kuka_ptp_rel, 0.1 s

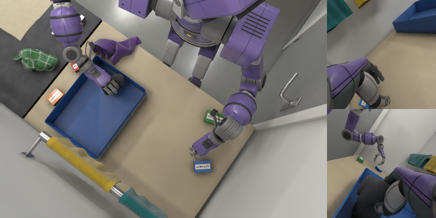R joints 49 81 -66 109 153 -37 -106, 345 -214 88, 12 42 -90, 24 87 44, 25, tips 15 25 124, 21 64 125, 4 65 125, -13 60 122. L joints 16 23 7 126 37 -87 -13, 405 232 83, 0 0 -100, -91 42 0, 40, tips 15 -19 124, 21 -75 125, 4 -75 125, -12 -75 122. Torso joints 482. Base. Camera 498 108 1302, -13 -7 -99, -44 90 0

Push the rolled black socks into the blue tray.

R: PTP_REL {A1 -6.36, A2 -1.26, A3 5.90, A4 -0.35, A5 1.90, A6 0.01, A7 -2.07}
R: GRIP(23.0)
L: PTP_REL {A1 -0.10, A2 -0.03, A3 -0.04, A4 -0.13, A5 -0.04, A6 0.12, A7 -0.07}
L: GRIP(40.3)
